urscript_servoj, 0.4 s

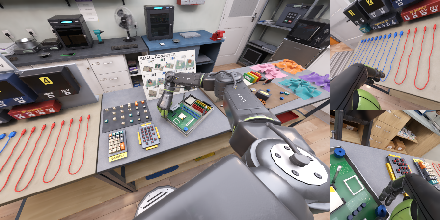R joints 81 42 -101 63 -53 86 66, 480 -257 37, 0 0 -100, -62 78 0, 28, tips 15 25 124, 24 69 126, 6 68 126, -10 40 66, -21 39 59. L joints -11 66 40 129 55 -104 48, 349 470 219, 0 0 -100, -82 -57 1, 96, tips 15 12 123, 21 -106 124, 4 -106 125, -13 -107 122, -28 -104 102. Torso joints 463. Base. Head -28 48. Camera 93 -36 570, 59 -32 -74, -47 -88 0
servoj([1.4214, 0.7247, -1.7542, 1.0964, -0.9279, 1.4964, 1.1560]) # right
rq_move(181) # right
set_thumb([0.015, 0.025, 0.124]) # right
set_index([0.024, 0.069, 0.126]) # right
set_middle([0.006, 0.068, 0.126]) # right
set_ring([-0.010, 0.040, 0.066]) # right
set_little([-0.021, 0.039, 0.059]) # right
servoj([-0.1965, 1.1605, 0.7054, 2.2507, 0.9556, -1.8124, 0.8323]) # left
rq_move(0) # left
set_thumb([0.015, 0.012, 0.123]) # left
set_index([0.021, -0.106, 0.124]) # left
set_middle([0.004, -0.106, 0.125]) # left
set_ring([-0.013, -0.107, 0.122]) # left
set_little([-0.028, -0.104, 0.102]) # left
set_torso([0.463])
set_base([0.000, 0.000, 0.0000])
set_head([-0.4900, 0.8366])

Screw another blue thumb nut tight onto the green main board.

servoj([1.4230, 0.6929, -1.7576, 1.0602, -0.9432, 1.5487, 1.0857]) # right
rq_move(182) # right
set_index([0.024, 0.069, 0.125]) # right
set_middle([0.006, 0.068, 0.125]) # right
servoj([-0.1969, 1.1599, 0.7064, 2.2510, 0.9560, -1.8129, 0.8318]) # left
set_base([0.000, 0.000, -0.0001])
